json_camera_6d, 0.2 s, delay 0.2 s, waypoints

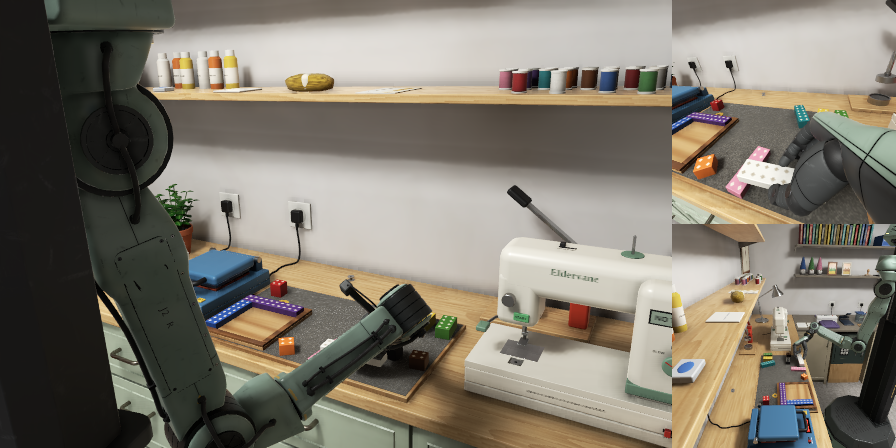R 40 247 1117, -51 67 53, 50 -27 82, 15, tips 19 31 149, 21 78 150, 8 53 79, -13 49 71. Base. Camera 632, -4 -95 -29
{"arm": {"position": [0.040, 0.247, 1.117], "rotation": [-0.701, -0.685, 0.196, 0.498, -0.275, 0.822], "gripper": 0.015, "thumb": [0.019, 0.031, 0.149], "index": [0.021, 0.078, 0.150], "middle": [0.008, 0.053, 0.079], "ring": [-0.013, 0.049, 0.071]}, "base": [0.000, 0.000, 0.000]}

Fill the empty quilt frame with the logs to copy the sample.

{"arm": {"position": [-0.062, 0.223, 1.178], "rotation": [-0.704, -0.687, 0.179, 0.491, -0.288, 0.822], "gripper": 0.001, "thumb": [0.021, 0.042, 0.147], "index": [0.023, 0.067, 0.147], "middle": [0.008, 0.053, 0.076], "ring": [-0.013, 0.051, 0.068]}, "base": [0.000, 0.000, 0.000]}
